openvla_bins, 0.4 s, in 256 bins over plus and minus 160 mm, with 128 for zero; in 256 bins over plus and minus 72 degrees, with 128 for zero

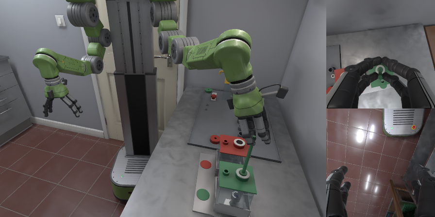R -471 18 912, 1 85 52, 100 1 -4, 126, tips 18 -74 147, 18 74 147, -18 74 147, -18 -74 147. L 264 82 531, 40 87 29, -46 46 -76, 0, tips 19 8 146, 18 -5 146, -18 -12 147, -18 11 147. Base. Camera 1454, -1 -86 -52

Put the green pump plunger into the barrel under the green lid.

128 128 128 128 128 128 255 128 128 128 128 128 128 128 128 128 128 128 128 128 143 137 128 128 128 0 128 128 128 128 128 128 128 128 128 128 128 128 128 128 128
